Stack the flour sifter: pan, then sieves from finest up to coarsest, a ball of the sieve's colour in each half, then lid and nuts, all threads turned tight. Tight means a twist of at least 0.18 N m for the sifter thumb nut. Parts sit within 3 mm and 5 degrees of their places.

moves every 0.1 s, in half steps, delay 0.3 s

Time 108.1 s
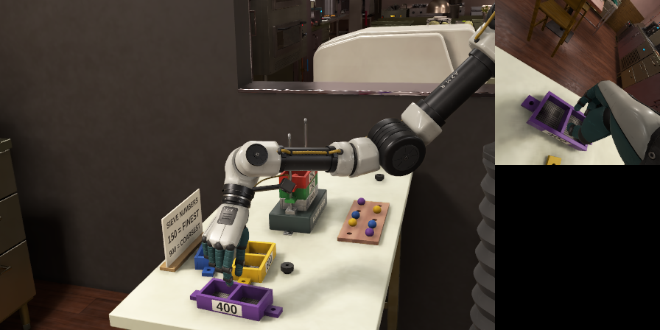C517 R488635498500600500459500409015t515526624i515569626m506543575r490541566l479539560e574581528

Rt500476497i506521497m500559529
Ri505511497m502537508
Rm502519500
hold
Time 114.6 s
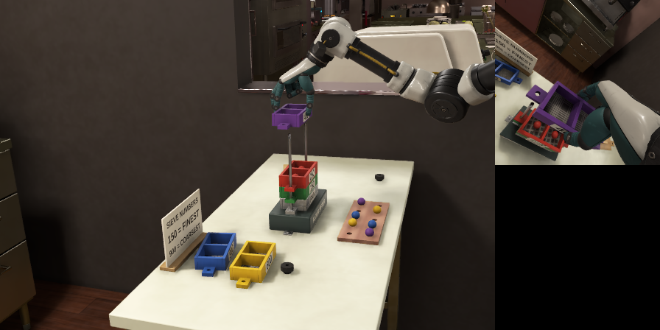C517 R529577609500600501406499533067t515511624i523594627m506593625r489543556l478542550e615563567

hold
R503492493500500500500
hold
hold
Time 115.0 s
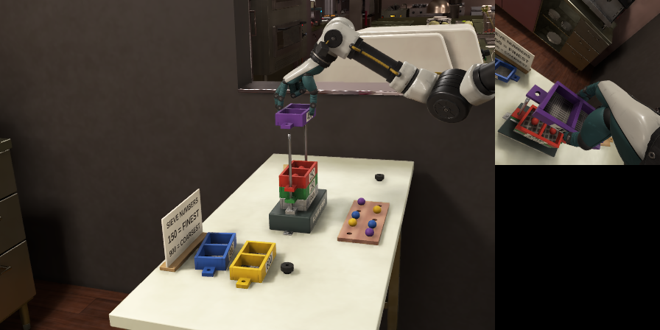C517 R530577611500600500406500534067t515511624i523594627m506593625r489543556l478542550e616563567

hold
hold
R503496495
R505500493
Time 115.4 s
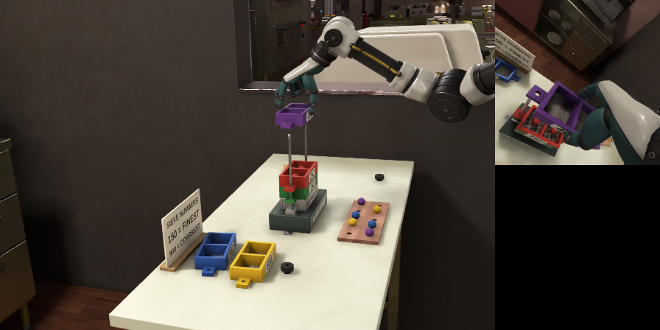C517 R530577610500600500406500534067t515511624i523594627m506593625r489543556l478542550e616563567

R504502491502498500500
R504504491
R504504489502498500500
R504506489502498500500
R505506493
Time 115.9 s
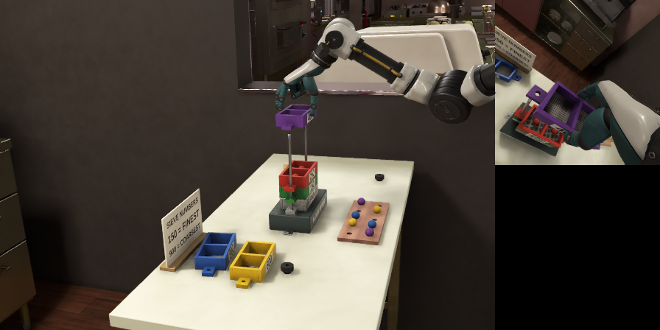C517 R530578609500600501406500533067t515511624i523594627m506593625r489543556l478542550e617564567

R503506495
R502506498
R502508498
R502508498
